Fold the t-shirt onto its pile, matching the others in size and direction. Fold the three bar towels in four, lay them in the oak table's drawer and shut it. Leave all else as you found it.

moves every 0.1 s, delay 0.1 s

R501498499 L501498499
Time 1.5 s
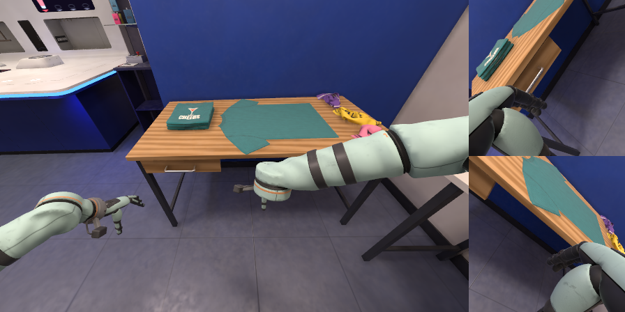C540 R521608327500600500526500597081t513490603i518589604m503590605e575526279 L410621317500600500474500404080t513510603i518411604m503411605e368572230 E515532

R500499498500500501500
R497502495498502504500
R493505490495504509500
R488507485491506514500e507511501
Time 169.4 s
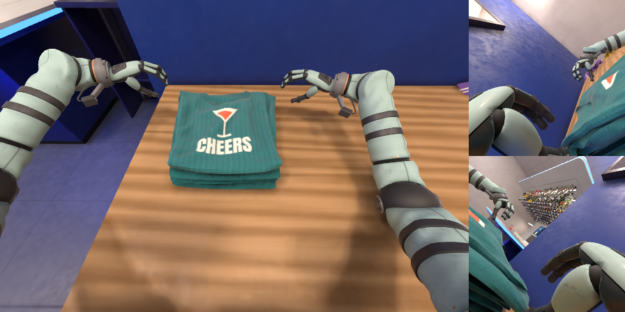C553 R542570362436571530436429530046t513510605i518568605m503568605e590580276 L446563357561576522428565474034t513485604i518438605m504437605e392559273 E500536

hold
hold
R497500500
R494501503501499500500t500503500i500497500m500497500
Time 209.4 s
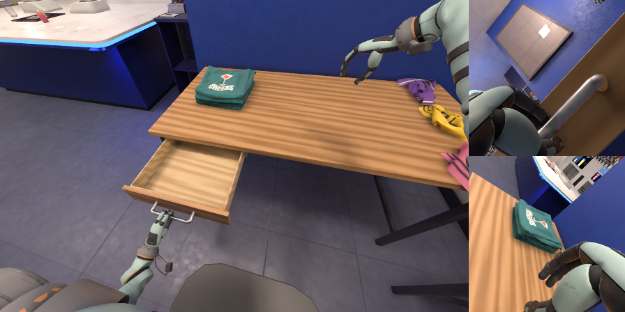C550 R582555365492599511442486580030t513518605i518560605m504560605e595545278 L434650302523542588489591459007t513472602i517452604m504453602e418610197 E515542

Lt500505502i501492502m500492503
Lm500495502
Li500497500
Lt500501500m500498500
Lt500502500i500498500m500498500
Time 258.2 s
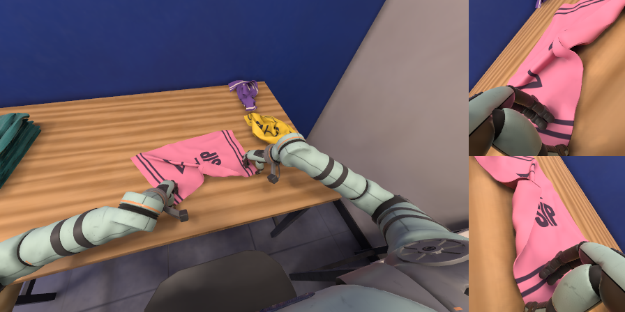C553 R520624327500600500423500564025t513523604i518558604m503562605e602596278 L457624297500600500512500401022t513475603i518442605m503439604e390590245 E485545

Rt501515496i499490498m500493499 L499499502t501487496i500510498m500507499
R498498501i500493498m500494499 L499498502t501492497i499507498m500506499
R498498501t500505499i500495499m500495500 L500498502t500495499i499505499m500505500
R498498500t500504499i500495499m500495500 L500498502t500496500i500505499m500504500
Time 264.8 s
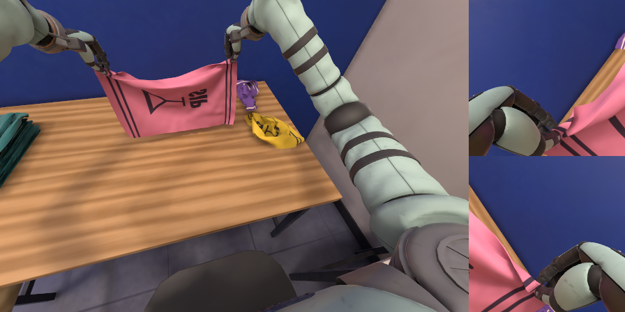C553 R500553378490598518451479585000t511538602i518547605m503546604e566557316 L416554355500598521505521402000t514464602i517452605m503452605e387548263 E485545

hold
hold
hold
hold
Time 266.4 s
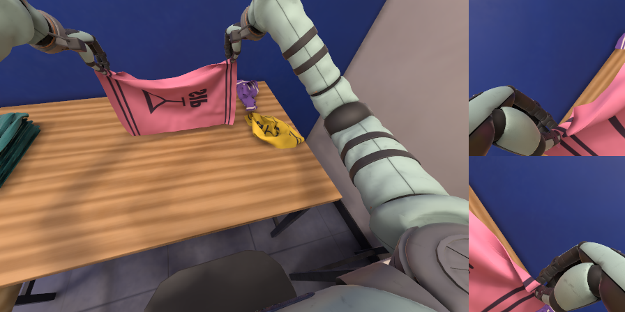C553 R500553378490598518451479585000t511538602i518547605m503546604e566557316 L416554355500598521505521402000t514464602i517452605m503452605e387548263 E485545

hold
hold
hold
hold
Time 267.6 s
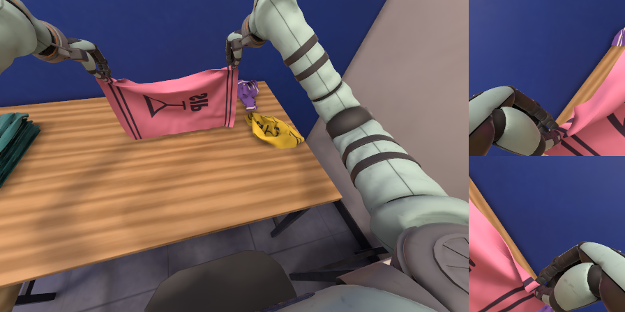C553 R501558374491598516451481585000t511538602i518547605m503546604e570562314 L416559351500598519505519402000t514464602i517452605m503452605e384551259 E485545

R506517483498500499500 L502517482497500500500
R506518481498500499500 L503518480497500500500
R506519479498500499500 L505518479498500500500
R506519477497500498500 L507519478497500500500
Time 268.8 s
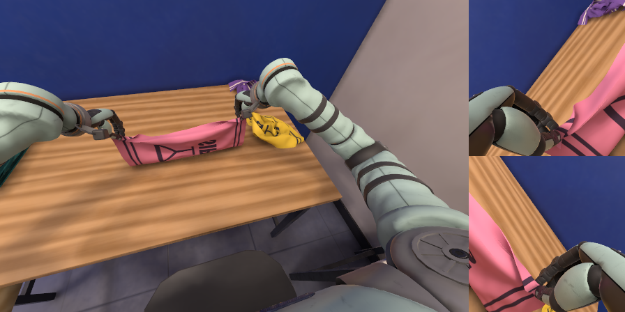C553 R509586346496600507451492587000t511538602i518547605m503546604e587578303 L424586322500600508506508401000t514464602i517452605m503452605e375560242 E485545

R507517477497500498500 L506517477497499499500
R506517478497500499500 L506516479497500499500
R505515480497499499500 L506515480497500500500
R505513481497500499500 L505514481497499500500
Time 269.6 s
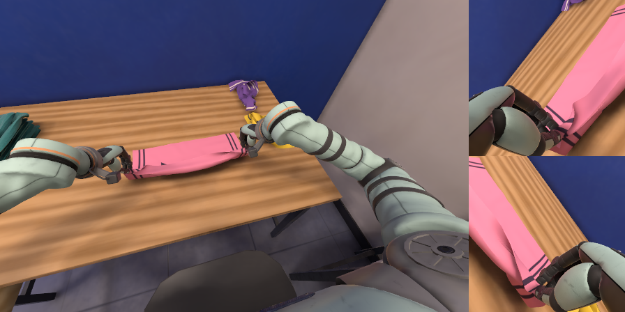C553 R514600329499600500450499587000t511538602i518547605m503546604e594584295 L428600306500600501508501400000t514464602i517452605m503452605e372564234 E485545

R501500497
hold
hold
hold
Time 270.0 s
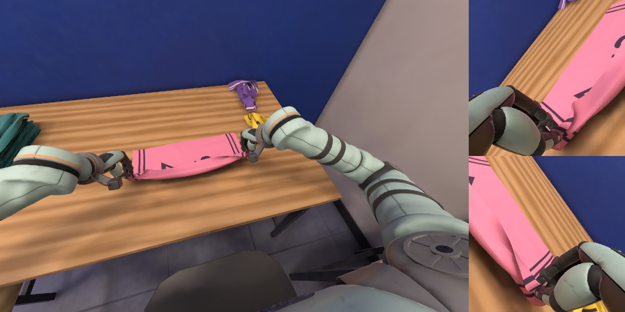C553 R514601328500600500450500587000t511538602i518547605m503546604e594585295 L428601305500600500508500400000t514464602i517452605m503452605e372564234 E485545

hold
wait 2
R498498505 L498498505499499500500
R496497511499501499500 L496497511
R495497515498502499500 L495497514498499500500
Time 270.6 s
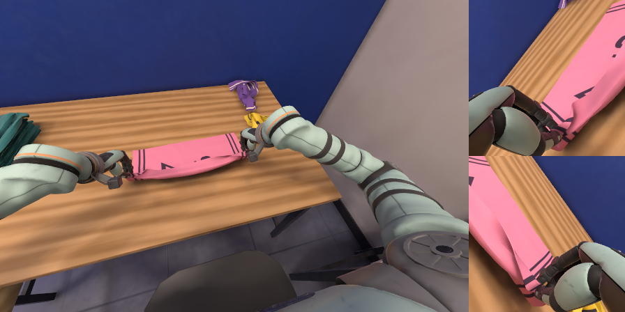C553 R513601330500600499450501587000t511538602i518547605m503546604e592584297 L428601306500600499509499400000t514464602i517452605m503452605e373564235 E485545

R494497517498502499500 L494498516498498500500
R493498518499503499500 L493498518498498500500
R493498519499503499500 L493498518498498500500
R493499521498502499500 L493499519498498500500
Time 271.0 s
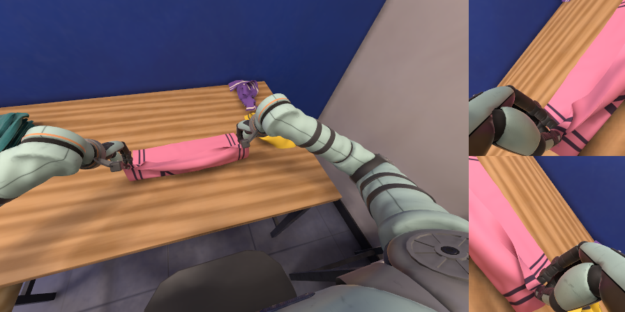C553 R510600337502600496454504589000t511538602i518547605m503546604e587582301 L425601314501600495511495401000t514464602i517452605m503452605e375564240 E485545

R492501522497501499500 L493502521497498499500
R492504523498502499500 L492505522497498499500
R492508523498502499500 L492508522497498500500
R492511522498501499500 L493511520497498500500
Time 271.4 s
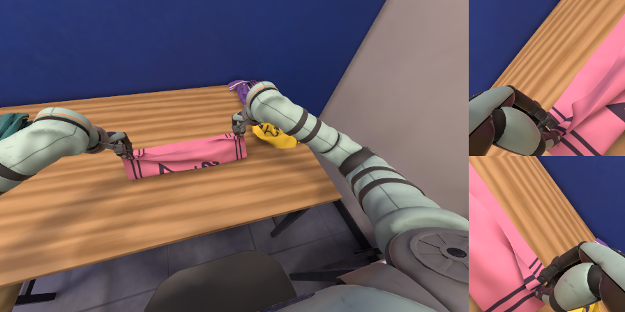C553 R507602348504600491456510589000t511538602i518547605m503546604e580581305 L421603323502600490514490402000t514464602i517452605m503452605e378566247 E485545

R492512521498501499500 L493513519498498500500
R493513519498502498500 L494513518498498500500
R494513517498502498500 L494513516497499500500
R495514515498502499500 L495514514498499500500
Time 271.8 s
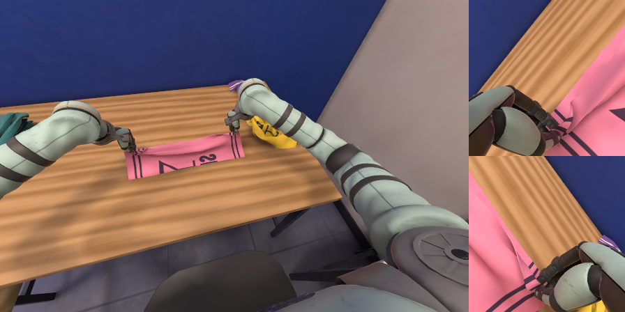C553 R503608357507599486459515590000t511538602i518547605m503546604e572581307 L418609332503599485517485403000t514464602i517452605m503452605e383568252 E485545

R496515513498501499500 L496514513498499500500
R497515512498501499500 L496514511498499500500
R497514510498501500500 L497513510499499500500
R498513508499501500500 L498512508499500500500
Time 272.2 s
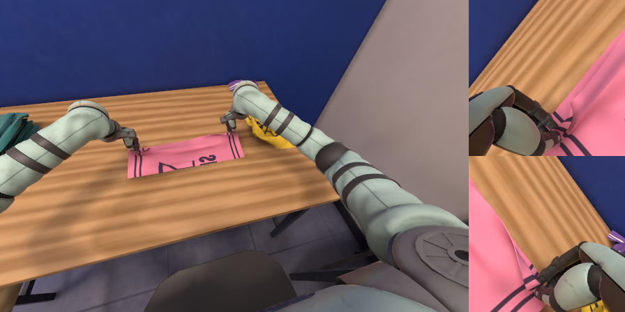C553 R502615363508598482461520590000t511538602i518547605m503546604e567582307 L416616338504598481518481404000t514464602i517452605m503452605e387571256 E485545

R498511506500501499500 L499510505499500500500
R499505503 L499505502
hold
R501499498
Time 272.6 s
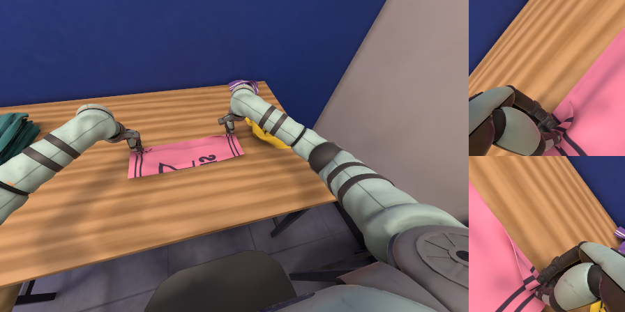C553 R501620365509598481462521590000t511538602i518547605m503546604e564582307 L415620340504598480518479404000t514464602i517452605m503452605e389573257 E485545

hold
hold
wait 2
L501498500
hold
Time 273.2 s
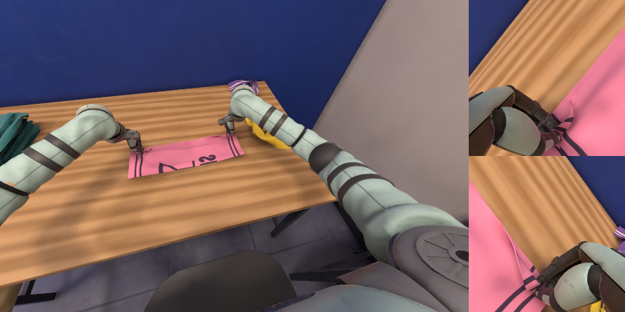C553 R501620365509598481462521590000t511538602i518547605m503546604e565582307 L415620340504598480518479404000t514464602i517452605m503452605e389573257 E485545

hold
L500498499
hold
R501499500 L501499500
R501501501 L502502502
R501502502t503510496i498489496m500496498 L502503503t501489496i500511496m501504498
R500501502t502502499i499495498m500500499 L501501503t500496499i500506498m501501499
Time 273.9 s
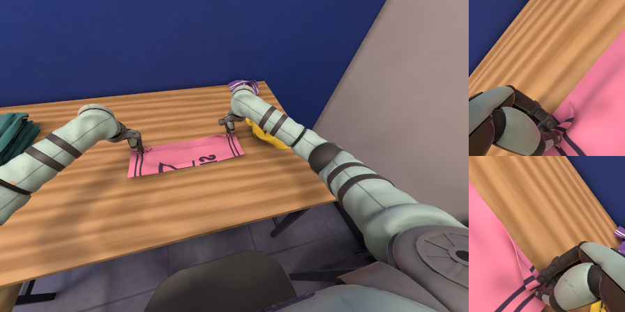C553 R501621366508598481462521590000t511538602i518547605m503546604e564583307 L416621341504598480518479404000t514464602i517452605m503452605e390573258 E485545

R500499502t501491502i499503500m500505501 L500499502500500500500t499507501i501498499m500496500
R500499501t502488502i500506500m500507501 L500499501t499510502i501496500m500495501
R500499501t502488502m500506501 L500498501t499512501i501494500m500494500
R500499501t501490501i500507500m500506500 L500498501i500494501m500495500
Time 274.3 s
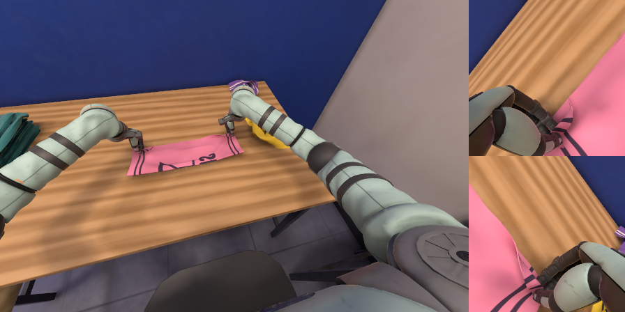C553 R501621367508598481462521590008t512530604i517550605m503551605e563582307 L416622343504598480518479404008t513470604i518450605m503449605e391573259 E485545

R499499502t500495500i500504500 L500499502t500506500i500495500m500496500
R499499502t500495500i500505500m500505500 L500499502t500504500i500496500m500496500
R500498503 L499499503501500500500
R500498506502499501500 L497498506502501500500
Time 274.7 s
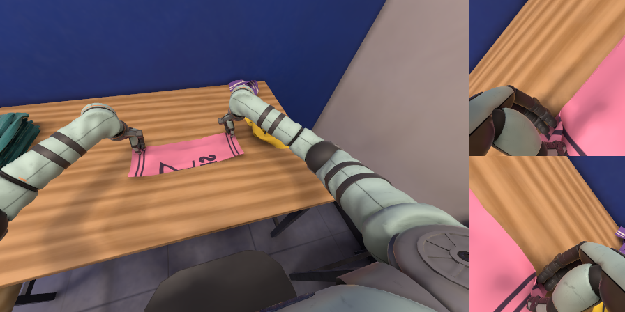C553 R500622368509598481462521590021t513523604i518556605m503556605e562582308 L415622344504598480518479404022t513478604i518443605m503443605e392573260 E485545

R499498510503499502500 L495498508503501501500
R499498512503499502500 L494498510504501501500
R500498512504498502500 L494497511505502500500
R500497513505497502500 L493496511506502501500
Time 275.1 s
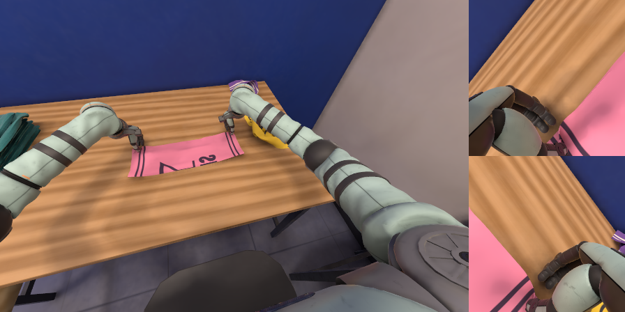C553 R500621374506599485460516590024t513521604i518558605m503558605e561581309 L413622348503599484517484403024t513479604i518442605m504442605e393573261 E485545

R500492513506497503500 L493493511506502501500
R500487512506498503500 L493487510506502501500
R500483509505498503500t500498500i500502500m500502500 L495483507506502501500t500502500i500498500m500498500
R500482504505498502500 L498482503505502501500
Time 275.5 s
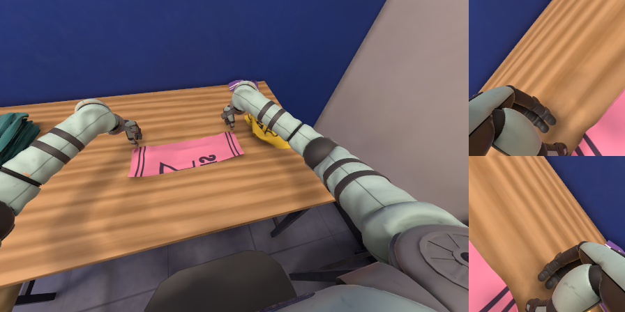C553 R499618380503600493455508589024t513521604i518558605m503558605e561579309 L410618354502600493514493401024t513479604i518442605m504442605e393572261 E485545

R500482500505498502500t500496500i500504500m500504500 L500482500505502501500t500505500i500496500m500496500
R501482498504498502500 L500482498505502500500
R501482498504498502500t500495500i500504500m500504500 L500482498504501500500t500505500i500495500m500496500
R501482498504498502500i500503500 L501483498504501501500i500497500
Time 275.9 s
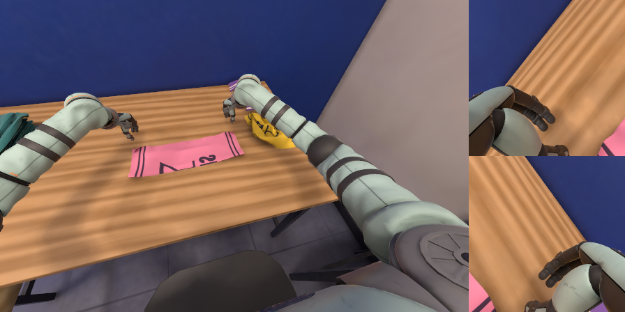C553 R499611381500600500452500588031t513518604i518561605m503561605e564578310 L409611355501600500511500401031t512483604i518439605m503439605e390570260 E485545

R501484498503498502500t500496500i500504500m500504500 L501484498504502501500t500504500i500496500m500496500
R501486499502498501500 L501485498
R500489499501499501500 L500489499502501500500
hold
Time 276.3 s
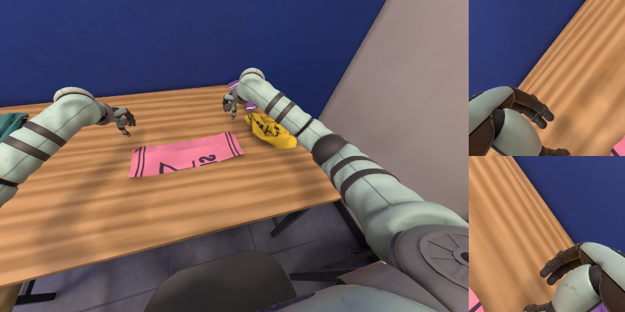C553 R499604381498600504450495586039t512514604i518565605m503565605e566577310 L409605354500600505509505400039t512487604i518435605m503435605e388569258 E485545

L500498499500500500500
hold
hold
R507493496501498500500 L506498499500504500500
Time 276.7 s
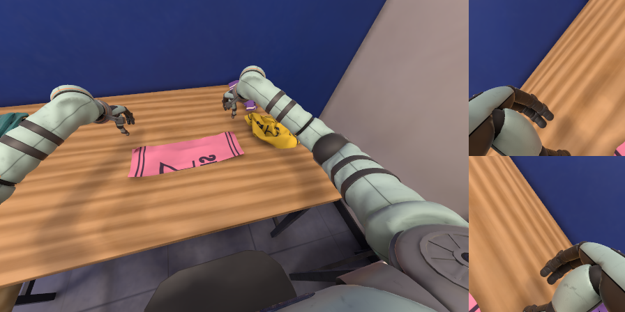C553 R499604381497600504450495587040t512513604i518566605m503566605e566577310 L409604355500600505508505400040t512487604i518434605m503434605e388569258 E485545

R513488493501496501500 L511498498500508500500t500503500i500497500m500497500
R516486491501495501500 L515498498500510500500
R518485490501494501500 L516498498499512500500
R520484489501493501500 L517498499499513500500t501503500i500497500m500498500
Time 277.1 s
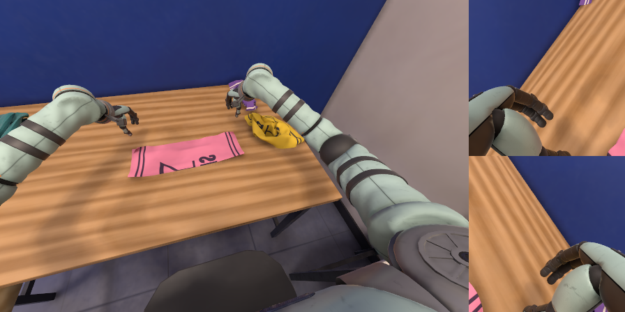C553 R504600378496600506445493583040t512513604i518566605m503566605e574576309 L414604354500600505496505400045t512489604i518432605m503432605e389569259 E485545

R522482488501492501500 L519498499499514500500m500498500
R523481487501492501500 L521498498499515501500t500504500i500496500m500496500
R524481486501492502500 L521499497499516501500t500502500i500498500m500498500
R526481485501491502500 L522499497499517500500t500504500i500496500m500496500
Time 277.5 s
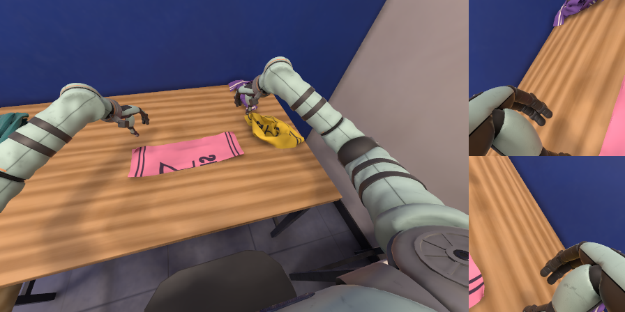C553 R514592373494600507436490576040t512513604i518566605m503566605e585575305 L422604354500600503474503404051t513492604i518429605m503429605e391569262 E485545

R527481484501491501500 L522498497499518500500t500502500i500498500m500498500
R527482483501491501500 L523498496499518500500t500507500i500494500m500493500
R527482482501491502500 L523499496499518500500
R527482481501491502500e522496486 L523499496499518500500
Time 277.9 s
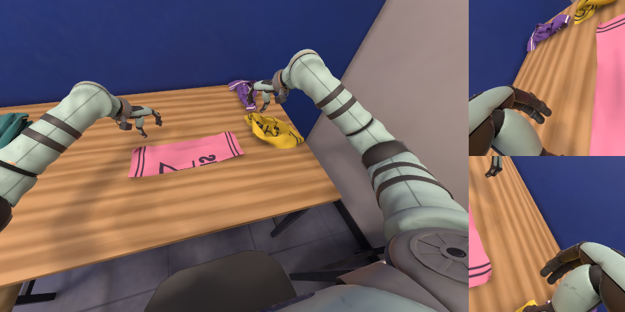C553 R525585366490599509426487566040t512513604i518566605m503566605e598572300 L432604353500600501449501414059t513496604i518424605m503424605e395570265 E485545

R528483481501492501500 L523500496499518500500
R528484481500493501500 L523502495500518500500
R526485481500493502500 L522504493500517500500
R525486481500493502500 L521507491500517500500
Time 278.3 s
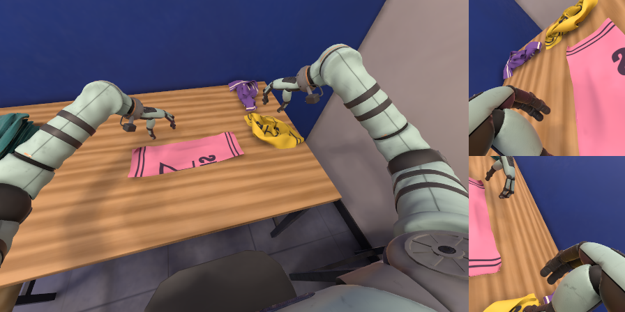C553 R537578358487599510419484557040t512513604i518566605m503566605e608569292 L442606352500600500427500432065t513500604i518422605m503421605e400571269 E485545

R525487480500494501500 L520509490500516500500
R523487481500494501500 L519510490500515499500
R522488482500494501500 L518511490500515500500
R520490483500495501500e511499486 L516511490500513500500
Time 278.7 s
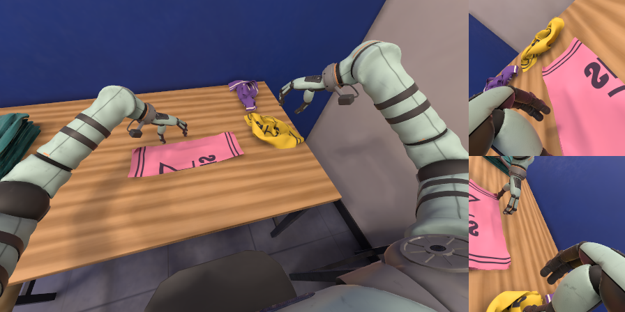C553 R548573350484598509415481549040t512513604i518566605m503566605e616566284 L451611348500600500412500452065t513500604i518422605m503421605e405574271 E485545

R518491484500495501500 L515510490500512500500
R516492485500496501500 L513509492500511500500
R513494488500496501500 L510508493500509500500
R507496492 L506504495500505500500
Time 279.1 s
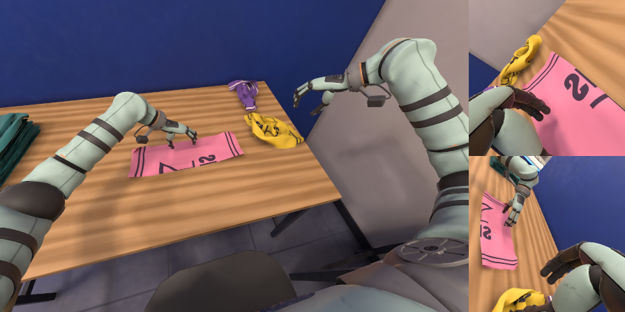C553 R555570344482598509412479543040t512513604i518566605m503566605e620566278 L458615345500600500405500468065t513500604i518422605m503421605e409576272 E485545

R502497497
hold
hold
hold
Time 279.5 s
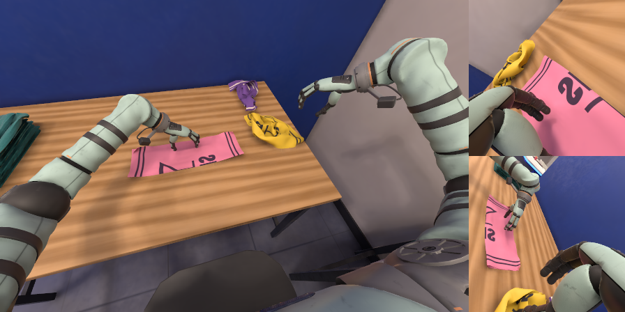C553 R557569343481598508411479541040t512513604i518566605m503566605e621565277 L459616344500600500404500471065t513500604i518422605m503421605e409577272 E485545

hold
L499498498
R499498497
L499499498
hold
L499498498
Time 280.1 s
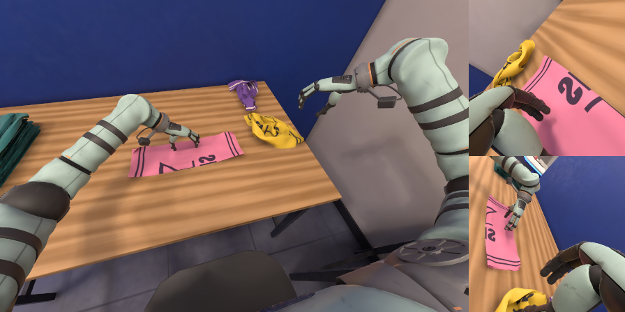C553 R557569343481598508411479541040t512513604i518566605m503566605e621565277 L459616344500600500404500471065t513500604i518422605m503421605e409577272 E485545

hold
L499501499
L499505499
L500508498
L500510498
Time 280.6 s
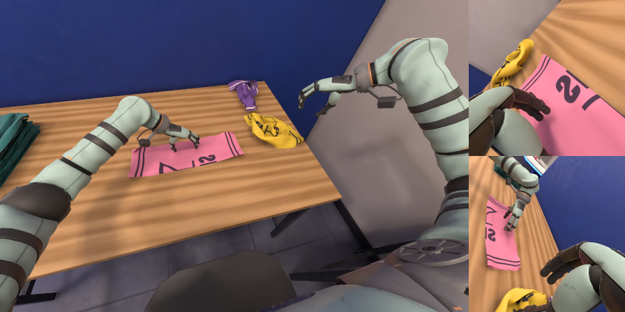C553 R557569343481598508411479541040t512513604i518566605m503566605e621565277 L459619344500600500404500471065t513500604i518422605m503421605e409578271 E485545

L499510499
L499508499
L500506499
L500503499
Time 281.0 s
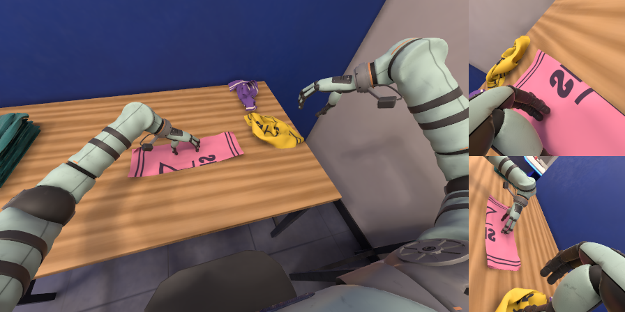C553 R557569343481598508411479541040t512513604i518566605m503566605e621565277 L459623344500600500404500471065t513500604i518422605m503421605e411580271 E485545

L499501498
L499499498
hold
Lt500498500i500502500m500502500
Lm500503500
Lt500496500i500503500
Lt500493500i500504500
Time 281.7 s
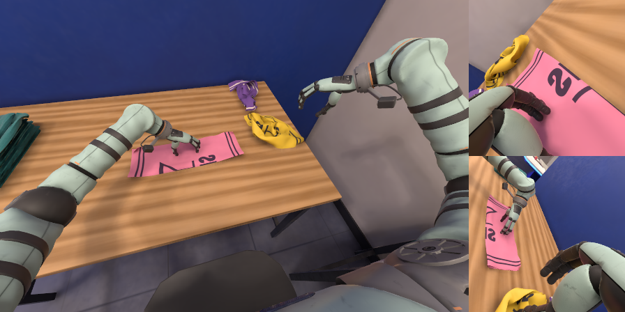C553 R557569343481598508411479541040t512513604i518566605m503566605e621565277 L458624344500600500404500471062t513498604i518424605m503423605e411580271 E485545

Lt501482500i499511500m500506500
Lt501473497i499517499m500510499
Li499515499m500510500
Lt501487498i500510499m500509500
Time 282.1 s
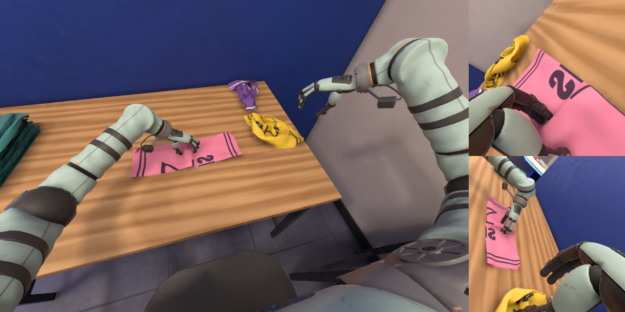C553 R557569343481598508411479541040t512513604i518566605m503566605e621565277 L458624344500600500404500471027t513475603i517439605m503431604e411580271 E485545

Li500505499m500507500
Lt500504501i500499500m500503500
Lt499513502i500493501m500498500
Lt499518502i500489501m500494500
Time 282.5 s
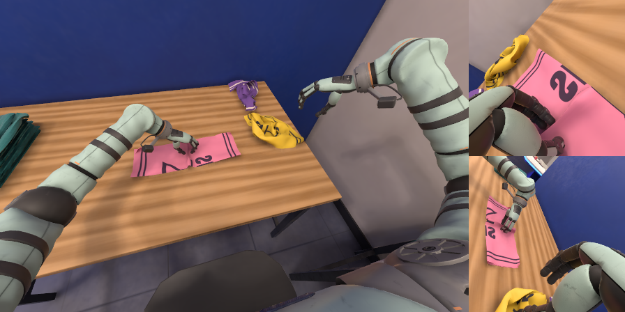C553 R557569343481598508411479541040t512513604i518566605m503566605e621565277 L458624344500600500404500471024t514475603i517441604m503436605e411580271 E485545

Lt499516502i501490501m500494501
hold
Lt500505500i501495500
Lt500503500i500498500
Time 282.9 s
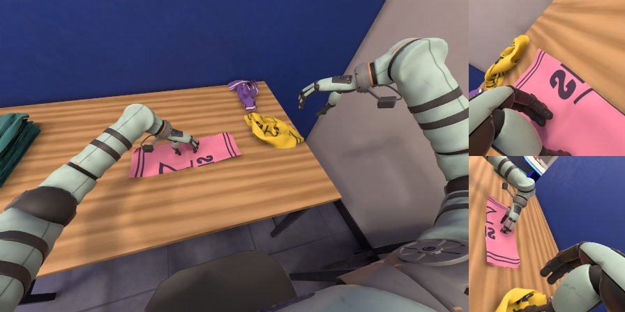C553 R557569343481598508411479541040t512513604i518566605m503566605e621565277 L458624344500600500404500471047t513490605i518430605m503431605e411580271 E485545

Lt500499500i500502500m500502500
Lt500492500i499505500
Lt501483498i499510499m500505499
Lt502475495i499514498m500507499
Lt502477494i500514497m500509498
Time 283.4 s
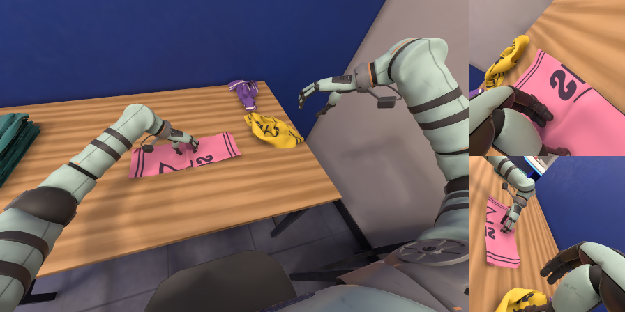C553 R557569343481598508411479541040t512513604i518566605m503566605e621565277 L458624344500600500404500471027t513477603i517439605m503435605e411580271 E485545

Lt501488497i500508499m500507499
Lt500498500
Lt499505502i500498501m500501500
Lt499513503i500494501m500498501
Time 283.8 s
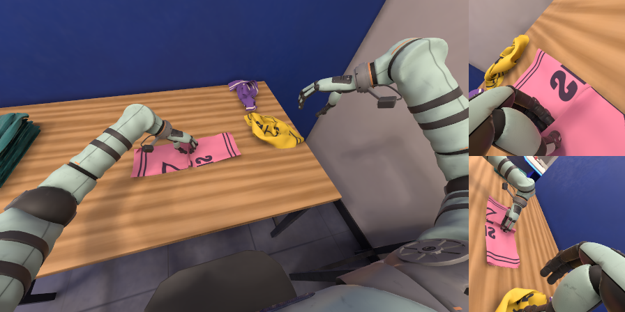C553 R557569343481598508411479541040t512513604i518566605m503566605e621565277 L458624344500600500404500471010t514467601i517447604m503442604e411580271 E485545

Lt498516504i501492502m500496502
Lt499514502
Li500496501
Lt500505500i500497500m500498500
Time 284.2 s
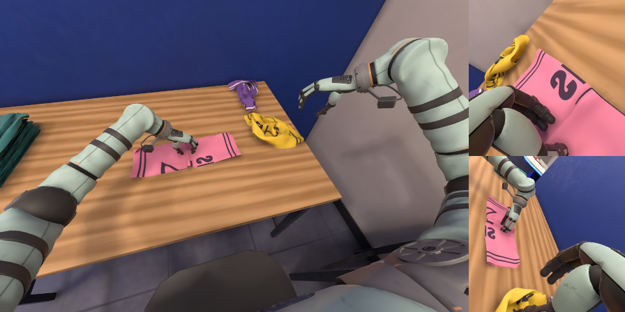C553 R557569343481598508411479541040t512513604i518566605m503566605e621565277 L458624344500600500404500471030t513482604i518439605m503439605e411580271 E485545

Lt500502500
Lt500499501i500501500m500501500
Lt501491499i500506499m500503499
Lt501483497i500511498m500506499
Lt502475492i499516495m500509497
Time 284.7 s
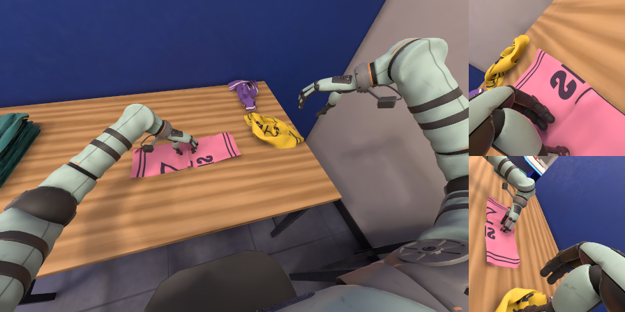C553 R557569343481598508411479541040t512513604i518566605m503566605e621565277 L458624344500600500404500471026t513480604i518441605m503440605e411580271 E485545

Lt502479493i499514496m500508498
Lt501488496i500508498m500506499
Li500507499m500504500
Lt501492497m500503500
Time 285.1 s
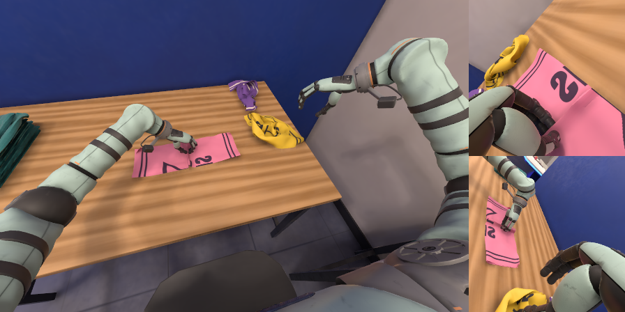C553 R557569343481598508411479541040t512513604i518566605m503566605e621565277 L458624344500600500404500471002t514464601i517450603m503448603e411580271 E485545

Lt501490496i500509497m500504499
Lt501490496i500509497m500504499
Lt501488495i500510496m500505499
Lt501485493i499513495m501505498
Lt502484492m501505498
Lt502483492i499514495m500505498
hold
Lm500505498
